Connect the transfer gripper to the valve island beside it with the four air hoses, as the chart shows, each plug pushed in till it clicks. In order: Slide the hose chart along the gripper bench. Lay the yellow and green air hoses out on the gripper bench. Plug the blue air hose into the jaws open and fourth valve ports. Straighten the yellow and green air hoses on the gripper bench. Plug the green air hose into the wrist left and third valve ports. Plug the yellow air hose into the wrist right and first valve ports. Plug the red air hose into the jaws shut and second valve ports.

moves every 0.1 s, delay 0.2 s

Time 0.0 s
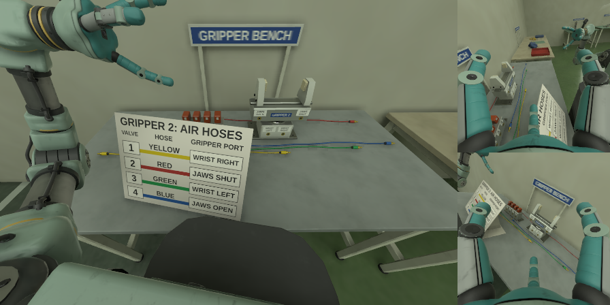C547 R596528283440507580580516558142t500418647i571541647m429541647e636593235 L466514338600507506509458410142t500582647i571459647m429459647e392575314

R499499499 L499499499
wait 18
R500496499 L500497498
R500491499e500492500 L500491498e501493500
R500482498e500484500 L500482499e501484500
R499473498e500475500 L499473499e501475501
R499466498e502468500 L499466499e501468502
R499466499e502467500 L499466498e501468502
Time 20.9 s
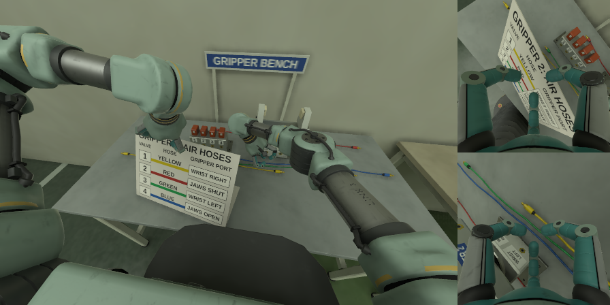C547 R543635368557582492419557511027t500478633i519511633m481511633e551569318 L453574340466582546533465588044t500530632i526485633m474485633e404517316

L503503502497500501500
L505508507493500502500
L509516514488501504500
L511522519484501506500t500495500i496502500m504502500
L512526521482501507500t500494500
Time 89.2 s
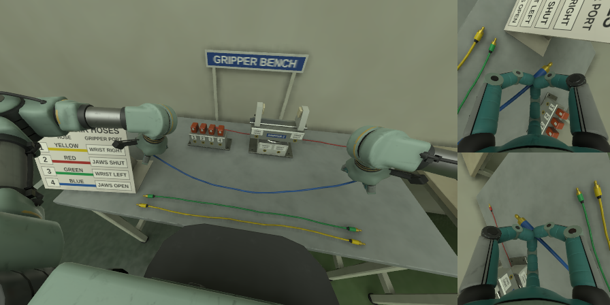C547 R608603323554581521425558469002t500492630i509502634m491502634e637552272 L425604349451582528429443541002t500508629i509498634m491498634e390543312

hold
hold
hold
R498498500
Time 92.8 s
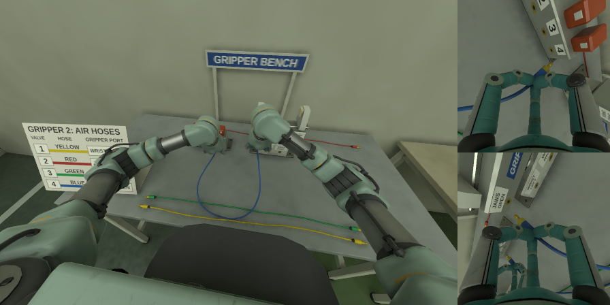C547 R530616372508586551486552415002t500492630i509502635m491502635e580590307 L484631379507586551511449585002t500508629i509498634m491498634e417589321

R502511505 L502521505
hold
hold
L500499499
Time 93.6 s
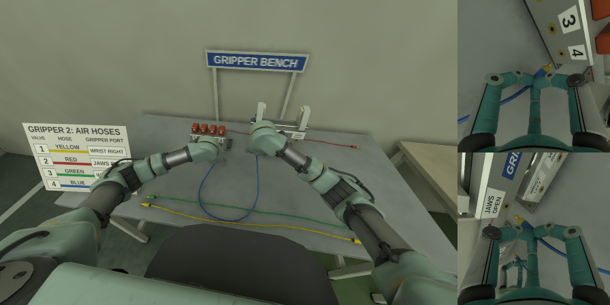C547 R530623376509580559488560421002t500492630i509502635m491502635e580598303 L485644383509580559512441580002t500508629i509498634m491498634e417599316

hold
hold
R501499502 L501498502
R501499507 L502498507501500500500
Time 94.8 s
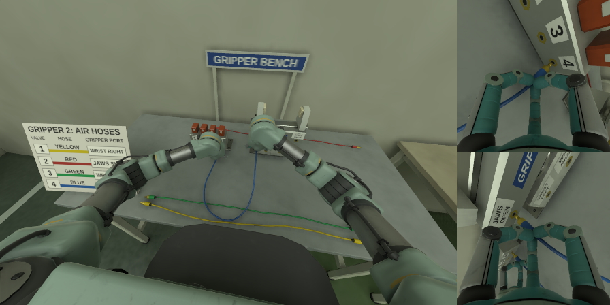C547 R531623383510581558488559420002t500492630i509502635m491502635e578595305 L486644390508580560511439579002t500508629i509498634m491498634e420598318

R502499507 L502498508
R502499507 L501498507
R502499506501500500500m517493487 L501499506
Li484506488m516506488
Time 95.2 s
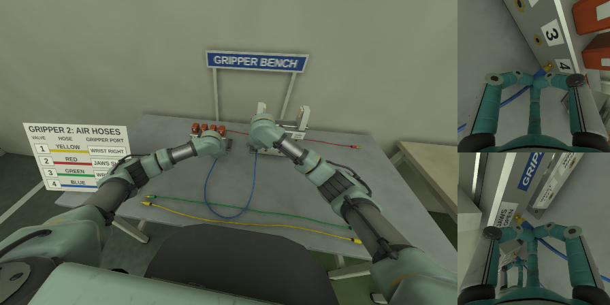C547 R531623386509581558488559420002t500493630i509503635m491502635e577594307 L486644393508580560511439579002t500508629i509497634m491497634e422597319

L501499503
Rt500504497
R501499502
hold
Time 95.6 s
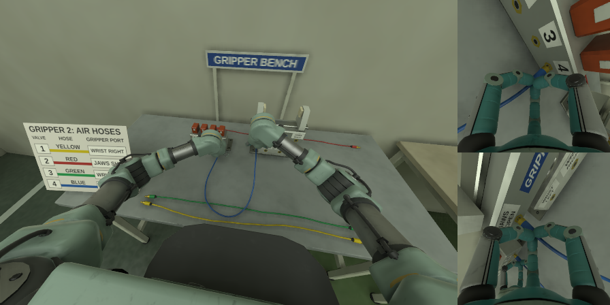C547 R532623387509580559488559420001t500493630i509503635m491503635e577594307 L486644394508580560511439579002t500507629i509497634m491497634e423597320

hold
R501499504 L500498504
R502498506 L501498506
R502498509 L501498509
R503498512 L502498512
R503498514 L502498514
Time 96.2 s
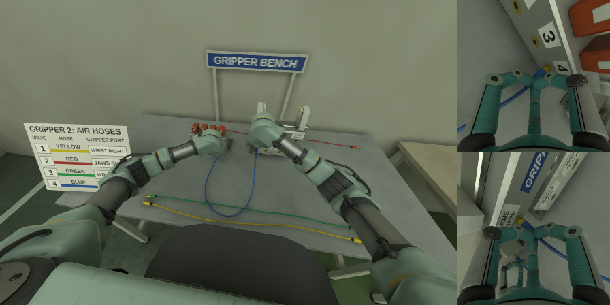C546 R532623388509581559488559420001t500493630i509503634m491503635e577593308 L486644395508580560511439579002t500507629i509497634m491497634e423597321

R504498515 L502498515
R504499515i483491488
R503500511
R502500504t500503498 L500499505e501503499
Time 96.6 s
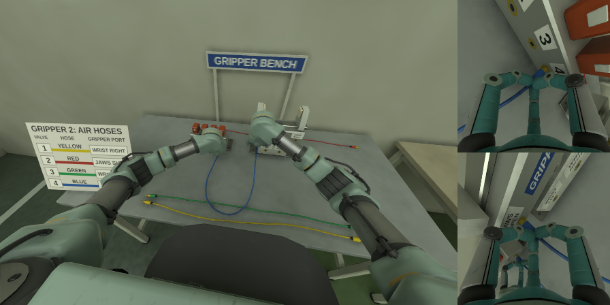C546 R532623391509581558488559420002t500494629i510505634m491504635e576592310 L487644398508580560511440579002t500506629i510495634m491496634e425597323

R501500499 L499499500
R500501496 L499499496
R500500496 L499499496
hold
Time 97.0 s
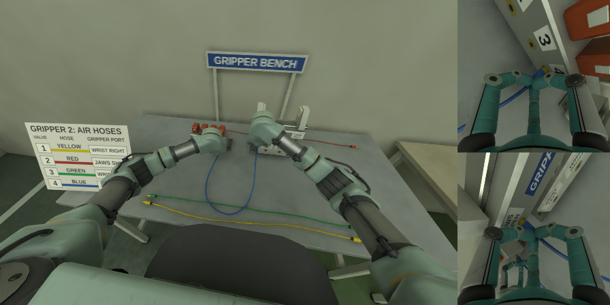C546 R532622390509580559488559420001t500494629i510504634m491504635e576592309 L487644397508580560511439579002t500506629i510496634m491496634e425597322

hold
hold
R500498498 B500500500
hold
hold
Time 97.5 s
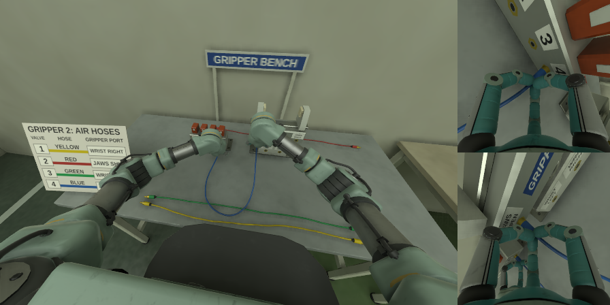C547 R532623388509580559488559421001t500493630i509503635m491503635e577593307 L486644395508579560511439579002t500507629i509497634m491497634e423597319

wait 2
R500498497i483493487 L500498497t500496498
R499498496 L499498496
R499498495 L499498495
R499498494 L499498494
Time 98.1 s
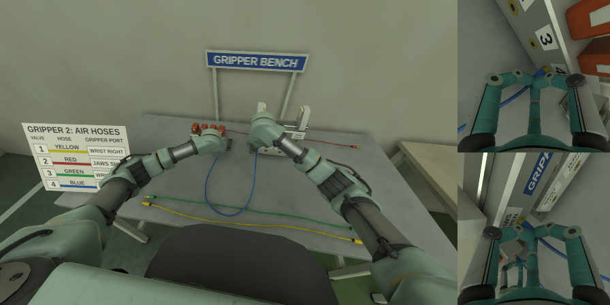C547 R532623387509580559488559421001t500493630i509503635m491502635e577593307 L486644394508579560511439579002t500507629i509497634m491497634e423597319

R499498494 L499498494i484506488m516506488
R499498494
Lm516506488
hold
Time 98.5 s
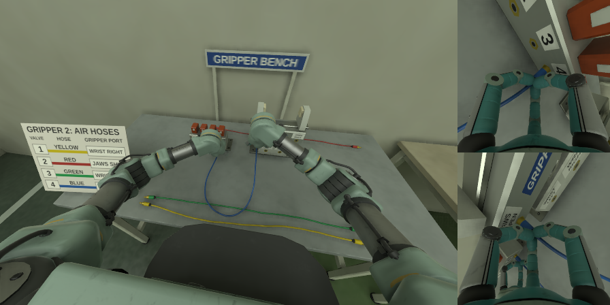C547 R532623386509580559487560421001t500492630i509502635m491502635e577593306 L486644393508579560511439579002t500508630i509498634m491498634e422598318

hold
R500498497 L500497498
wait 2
Lt500495497m517506487
Ri483494487
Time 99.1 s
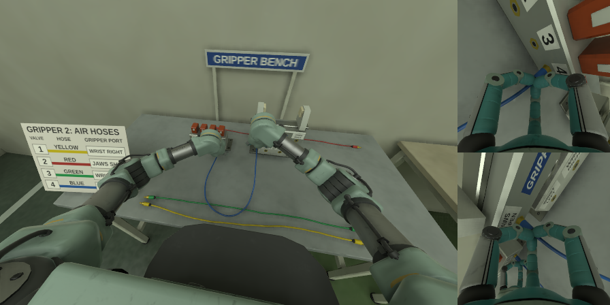C547 R532623386509580559487560421001t500492630i509501635m491501635e577593306 L486644393508579560511439579002t500508630i509498634m491498635e422597318

Rt500503498i487496490m513496490 Lt500497498i488504490m513504490
Rt500497500i497502494m503502494 Lt500504501i497498495m503499495
Rt500491502i505506497m495506497 Lt500509503i505494498m495494498
Rt500491502i507508498m493508498 Lt500509502i507493498m493493498
Rt500493502i508508500m492508500 Lt500508502i508493500m493492499
R501498499i505504501m495504501 Li504496500m496496500
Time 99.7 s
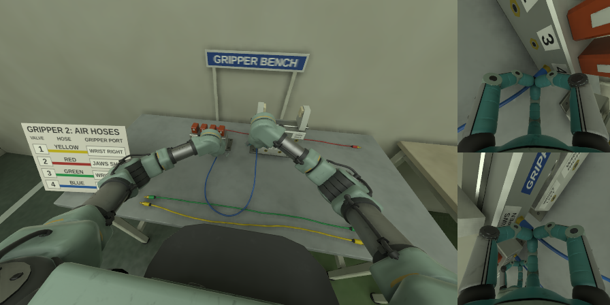C547 R532622386509580559488559421007t500487631i510504632m490504631e577593306 L486643393508579560511439579008t500513631i510495632m490496632e422597318

Ri501501500 Lt500501500i501499500
hold
R500497498m500499500 L501498498
R499495496 L500495496m500501500
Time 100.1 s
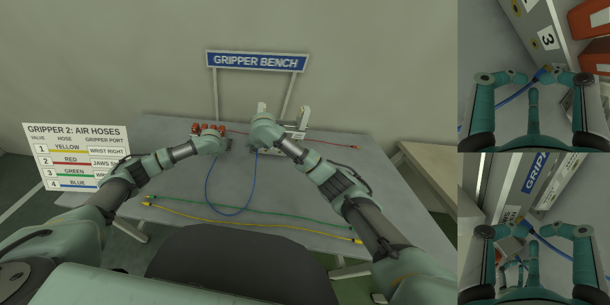C547 R532622386509580559488559421021t500482632i516509632m484510632e577593306 L486643394508579560511439579021t500518632i516491632m484490632e422597319

R499489494 L500489494
R500482493t500497500i503501500m498501500 L499481493t500503500i503498500m498499500
R499476491497500501500i503502500m498502500 L499470492496500500500i503498501m497498501
R499472489494500501500t500497500m498502500 L499461490492500501500
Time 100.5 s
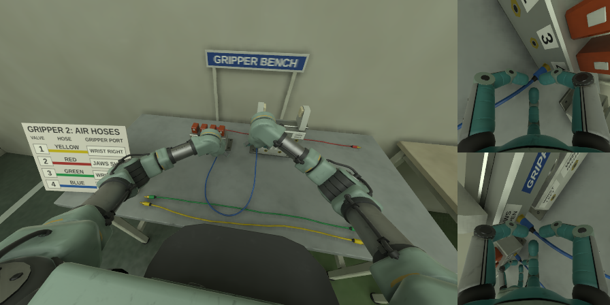C547 R532621385509580559488559421020t500482632i516509632m484509632e577593306 L486642393508579560511439579020t500518632i515491632m484491632e422597319

R499472488489500502500 L498452488486500502500
R499472487485500503500 L498446487482500503500
R499474486481500503500 L498442487478500504500
R498474486480500503500 L499440487476500504500
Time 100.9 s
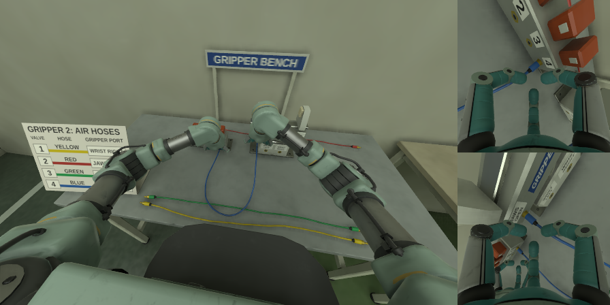C547 R531613382508584553487554417026t500479633i518511632m482511632e577589309 L485630390507585553512447584026t500521632i518489633m481489633e421591322

R499475485480500503500 L499441486476500504500
R501477484481501503500 L498444485477499503500
R507483480485504502500 L493456482481495503500
R514490476490509501500 L488469480487491503500
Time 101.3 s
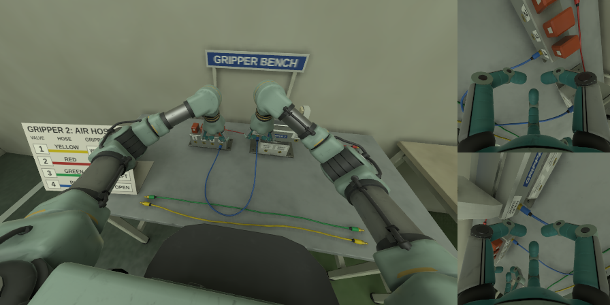C547 R531606378506594534486534407027t500479633i518511632m482511632e575578313 L485613385504595530513470594027t500521632i518489633m481489633e424575329

R523499470495514499500 L482487476494485504500
R530506465499519497500 L478500473500481505500
R534512462502522495500 L475509471504478505500
R536514461503523495500e538497485 L473513471505477505500
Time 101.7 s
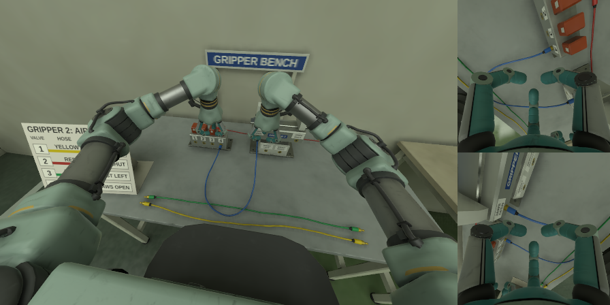C547 R535603370508597523476524406027t500479633i518511632m482511632e580570314 L480604379499599517504483598027t500521632i518489633m481489633e424561331

R536515461503523495500 L473514471506477505500
R536515461503523495500 L473515472506476505500
R536514462503523495500 L473514472506476505500
R536514461503523495500 L473514472506476505500
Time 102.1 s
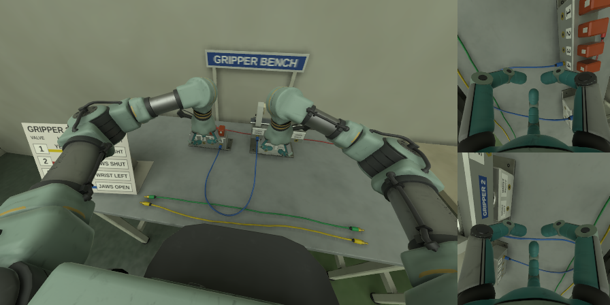C547 R547608358519596523455529416027t500479633i518511632m482511632e593567309 L472608370488597521480477595027t500521632i518489633m481489633e416559329

R537514461503523494500 L473514471506477505500
R537515461504524494500 L473514471506477505500
R536515462504524494500e522493485 L473515471506476505500
R536515462504524495500 L473515472506476505500
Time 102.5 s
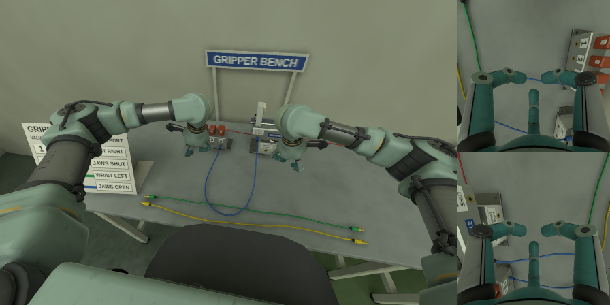C547 R559613347530593521437535431027t500479633i518511632m482511632e604563304 L463613361477594524458469585027t500521632i518489633m481489633e410556327

R536516462503523495500 L473516472506476505500
R537517462503523495500 L473517472506476505500e494501497
R536518462503523494500 L473518472506476505500e493502497
R536519462503523494500 L473519472506477505500e496502498
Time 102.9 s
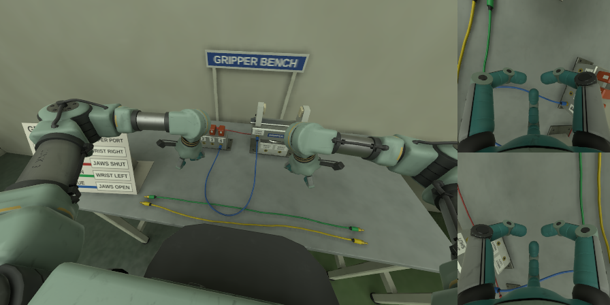C547 R571618335540590516424542451027t500479633i518511632m482511632e611561299 L454618353466591522439460569027t500521632i518489633m481489633e406554325

R536519462504523494500 L473519472506477505500e496501498
R536519462504524495500 L472519472506477505500
R536518463504524495500 L472518472506476505500
R536519463504523495500 L472519472507476505500
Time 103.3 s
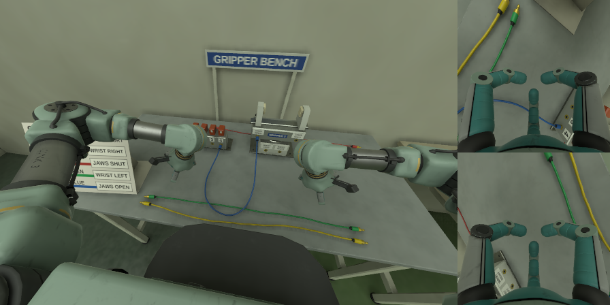C547 R583624323549587508417549474027t500479633i518511632m482511632e618559293 L445624344456588518426453548027t500521632i518489633m481489633e404554324

R535519463503522494500 L473519473506477504500
R534518465503521495500 L475518474506478504500
R528515470503518496500 L479514478505481504500
R521511477502514497500e511507484 L484511483504486503500
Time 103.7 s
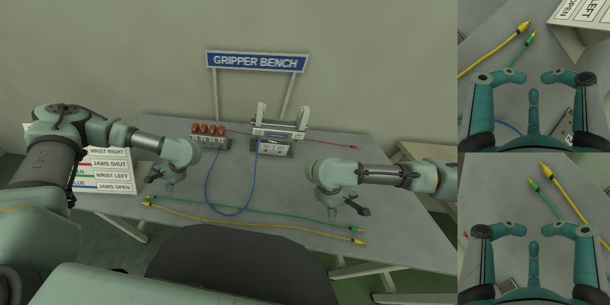C547 R595631311554584499416554498027t500479633i518511632m482511632e624560287 L436631335447584512419446524027t500521632i518489633m481489633e402554324

R513506486501509498500e506507490 L490506489502491502500
hold
hold
hold
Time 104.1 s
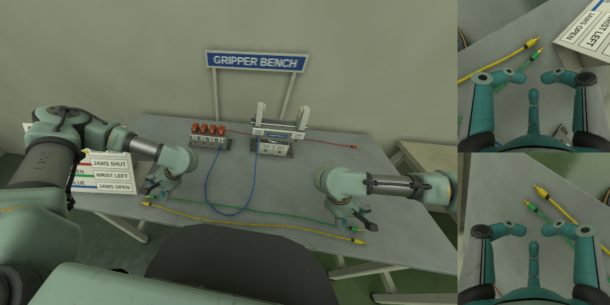C547 R602635304556582492418557512027t500479633i518511632m482511632e628562281 L431635330443582507419443510027t500521632i518489633m481489633e401555323

hold
R504505497 L495504499500499500500
R510511495 L489511500500498500500
R519521493500500499500 L480521500500496500500
R524528491 L474528501500495500500
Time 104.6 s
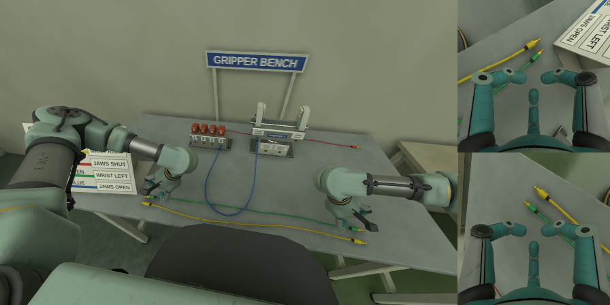C547 R603635304556582491419557512027t500479633i518511632m482511632e629563280 L430635330443582506419443509027t500521632i518489633m481489633e401556323

R526532491 L472533500500494500500
R525532491 L473533500500494500500
R520527493 L480528500
R513522495 L486523500
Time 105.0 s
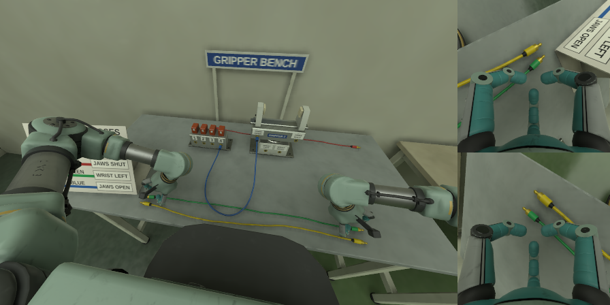C547 R609644302557582491419558512027t500479633i518511632m482511632e632569274 L423643330443582503418443505027t500521632i518489633m481489633e396562319

R507516497 L493516499501499500500
R503511498 L496511499
R501506499 L498506499
hold
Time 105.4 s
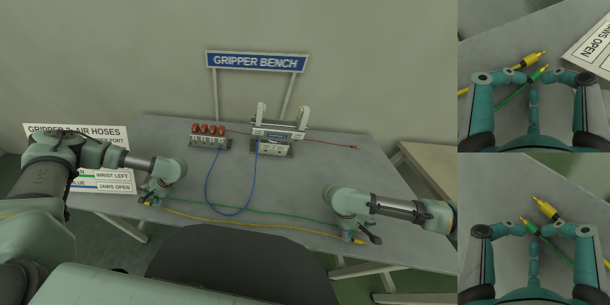C547 R615652301557582491419558512027t500479633i518511632m482511632e633574269 L418652330442582501418442502027t500521632i518489633m481489633e393568316

Rt500506500i497499501m504497500 Lt500494500i496501500m505503499
R501503499 Li496501501m505503500
hold
Rt500504500i496500501m504498500 L497503500t500496500i496501501m504503500
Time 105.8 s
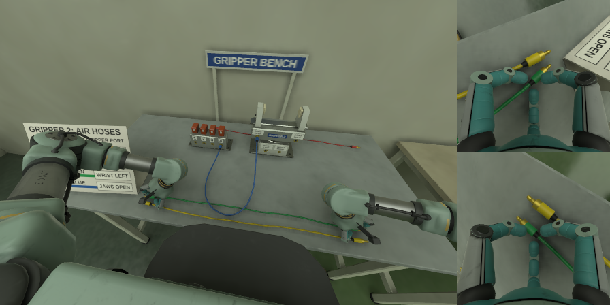C547 R615653301556582491419557512025t500480633i518509631m482510632e633575270 L418653330443582500418443501025t500520632i518491632m482489633e393569316

Rt500504500i496500501m504498500 Lt500497500i495501500m505503500
Rt500499500i495500500m504498500 Lt500497500
Ri495499500m504498500 Lt500501500i499498500m505502500
Ri495499500m504498500 Lt500499499i496500498m503501498
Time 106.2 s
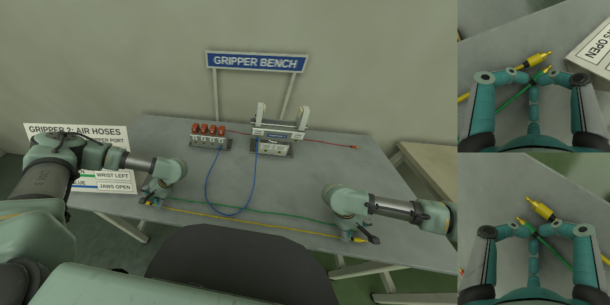C547 R614653301556582490418557512016t500486633i517508633m487507633e633575270 L418653330443582500418443501015t500514632i517493633m488493633e393569317

Ri495499500m504498500 Lt500497498i493502497m505503496
Ri494499500m504497500 L497502500i493502497
Ri498502499m505497500
Rm505497500
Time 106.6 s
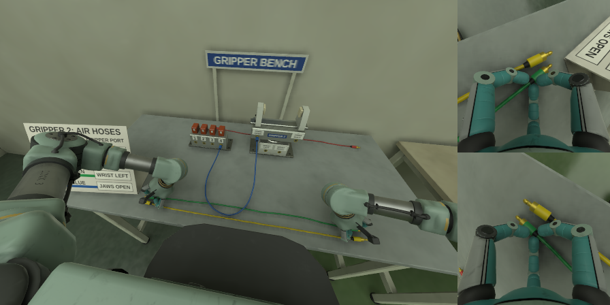C547 R614653301556582490418557512013t500484633i516507633m491505633e633575270 L419653330443582500418443502011t500513632i516493632m491495632e393569317

Ri499502499m505497500
Rt500501500i498501499m501500499
Rt500503498i494499497m504498496
Rt500507497i490496495m507496493
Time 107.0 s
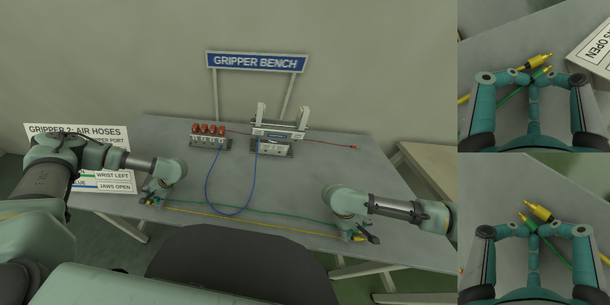C547 R614653301556582490418557512010t500484633i516507633m496502634e633575270 L419653330443582500418443501008t500511631i515493631m493496630e393569317

Rt500509495i486494492m511494490
hold
Ri486494492m511495490
L497503500
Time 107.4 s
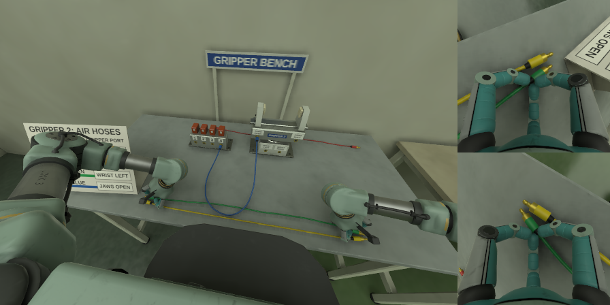C547 R614653301556582490418557512006t500488631i516507632m496501632e633575270 L419653330443582500418443501007t500511630i515493631m493496630e393569317

R503502499 Le498505498
hold
hold
hold
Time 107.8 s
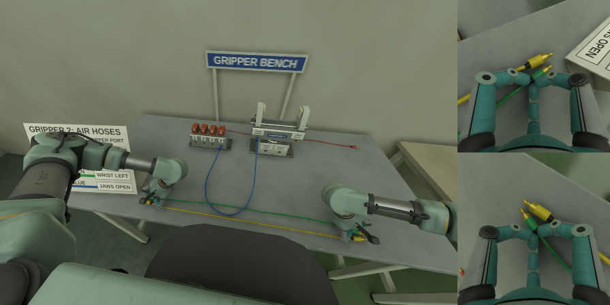C547 R614653301556582490418557512005t500489630i516506632m496501632e633575270 L419653330443582500418443501007t500511630i515493631m493496630e393569317

R504500499 L496501500
R504496499 L496497500
R503491499 L496492500
R503485499t500505497i485494492m512495490 L497485501
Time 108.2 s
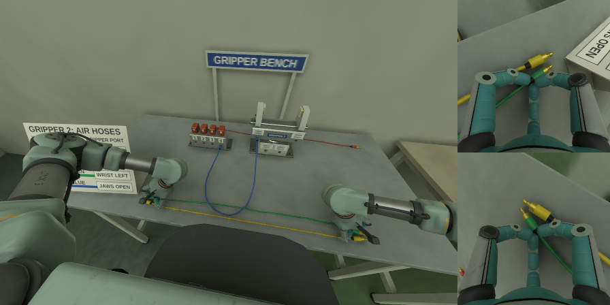C547 R614653301556582490418557512005t500489630i516506632m496501632e633575270 L419653330443582500418443501007t500511630i514493631m493496630e393569316

R500482499 L498483500t500499500m501500500
R499483498 L500483499i498501499m502501499
Rm513494490 L500489498t500498500i497501499m503501499
R500494498t500506497 Lt500498502i499500503m501501503
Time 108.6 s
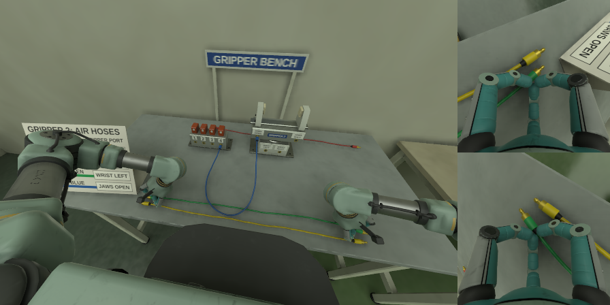C547 R615650301557582491419557512005t500489630i515505632m496501632e634572268 L418650330443582501418443501004t500510630i510494630m494497630e392567315

R500497500i485496491 Lt500497502i499500503m501501503
Lt500497502i499501503m502501502
Rt500506496i485496491 Lt500495500i497502501
Li496502500
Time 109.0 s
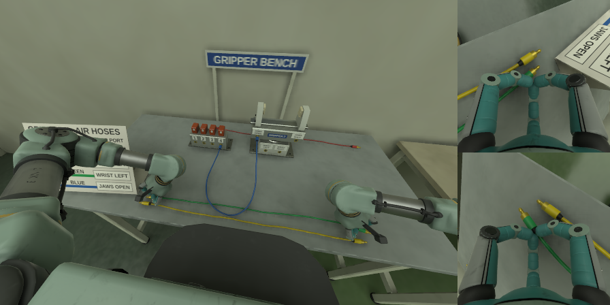C547 R615647301557582491419558512004t500490631i514504633m496501633e634571268 L418647330442582501418442501002t500509632i509495632m494496632e391565316

Li495503500m502502499
Lt500497497i497502497m504503497
Rt500504498i488498494m510495493 Lt500496497i496502496m505504496
Lt500495497i496502496
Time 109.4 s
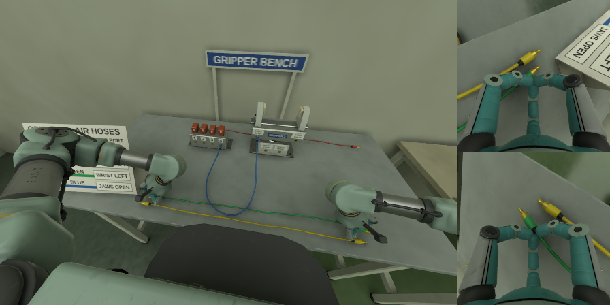C547 R615647301557582491419558512004t500490631i514504633m496501633e634571269 L418647330442582501418442501000t500507634i508495634m494496634e392565315

R499498498m510495492 L499498498
R499497498i488497493
Lt500496497
hold
